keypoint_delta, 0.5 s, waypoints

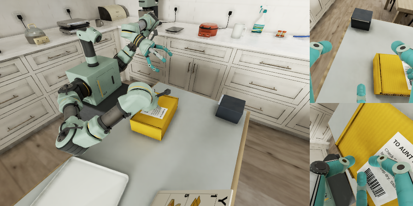R -13 443 530, 17 70 70, -17 72 -68, 27, tips 0 -21 147, 18 12 147, -19 11 147. L 45 312 714, 77 53 -36, -5 -50 -86, 109, tips 0 63 147, 54 -31 147, -54 -32 147. Base. Camera 555, 0 64 76, 100 1 0

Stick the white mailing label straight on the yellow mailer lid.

R501514503499503497501496503t500500500i500499499m500500500 L500500500499498495500502503t500500500i500500500m500500500 B500500500
